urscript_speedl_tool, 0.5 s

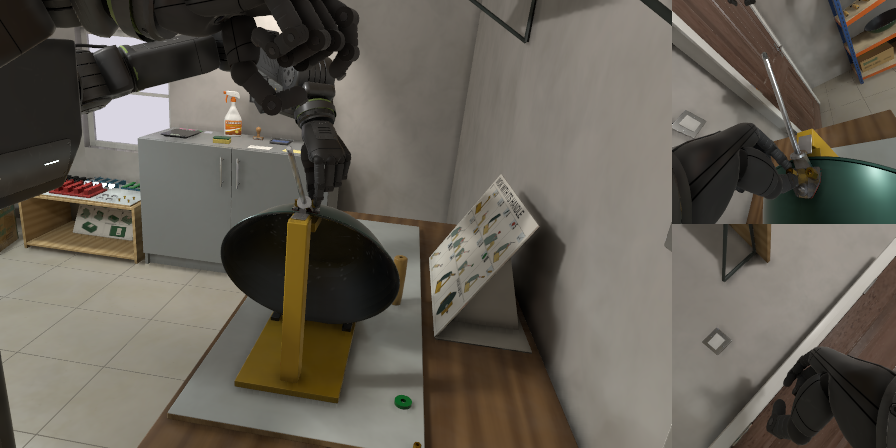R -6 30 354, 63 77 -10, 76 -64 -12, 10, tips 14 23 90, 14 56 92, 5 36 62, -9 34 55, -18 33 50. L -14 220 741, 0 100 0, -40 0 92, 0, tips 13 -30 105, 13 -49 105, 5 -37 57, -8 -34 51, -18 -33 46. Base. Camera 538, 3 33 94, 100 -8 0

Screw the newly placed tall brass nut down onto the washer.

speedl(in_tool([0.000, 0.000, 0.000, 0.00, 0.00, 0.00]), a=5) # right
rq_move(223) # right
set_thumb([0.000, 0.000, 0.000]) # right
set_index([0.000, 0.000, 0.000]) # right
set_middle([0.000, 0.000, 0.000]) # right
set_ring([0.000, 0.000, 0.000]) # right
set_little([0.000, 0.000, 0.000]) # right
speedl(in_tool([-0.001, 0.001, -0.001, -0.01, 0.00, -0.90]), a=5) # left
rq_move(242) # left
set_thumb([-0.001, 0.010, 0.001]) # left
set_index([-0.001, -0.009, 0.002]) # left
set_middle([0.000, 0.000, 0.000]) # left
set_ring([0.000, 0.000, 0.003]) # left
set_little([0.000, 0.000, 0.000]) # left
set_base([0.000, 0.000, 0.000])
